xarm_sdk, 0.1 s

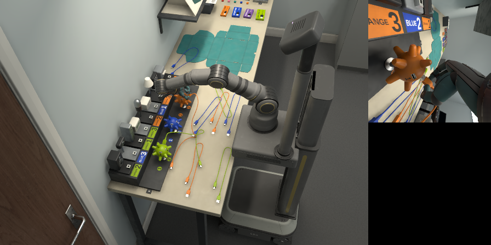R 447 -78 105, -62 -3 -78, 2 -100 2, 6, tips 14 26 90, 15 50 91, 5 37 53. Base. Camera 19 1190 1491, 23 -60 -77, -96 -28 -7
arm.set_servo_cartesian([447.3, -78.0, 105.5, 178.5, 38.6, 0.3])
arm.set_gripper_position(59)
arm.move_thumb(14.3, 25.6, 90.2)
arm.move_index(15.2, 50.1, 91.4)
arm.move_middle(5.3, 37.5, 52.9)
base.move(0.0, 0.0, 0.0)

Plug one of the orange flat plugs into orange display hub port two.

arm.set_servo_cartesian([449.0, -78.1, 106.0, 179.7, 37.9, 1.7])
arm.set_gripper_position(0)
arm.move_thumb(15.0, 32.0, 87.8)
arm.move_index(16.6, 43.0, 87.3)
arm.move_middle(5.2, 37.5, 52.8)
